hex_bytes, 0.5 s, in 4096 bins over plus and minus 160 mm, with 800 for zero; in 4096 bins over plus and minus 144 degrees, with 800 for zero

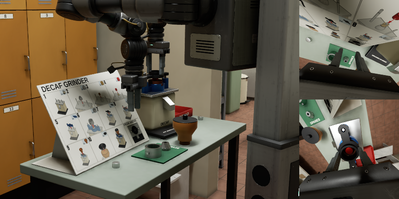R 24 260 1756, 0 100 0, -76 0 65, 53. L -54 358 1537, 0 100 0, 43 0 90, 39. Base. Camera 510, 0 21 98, 100 0 0

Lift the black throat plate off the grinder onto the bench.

6EE5B46B77FF7FE81991A800800800800800800A56800800800
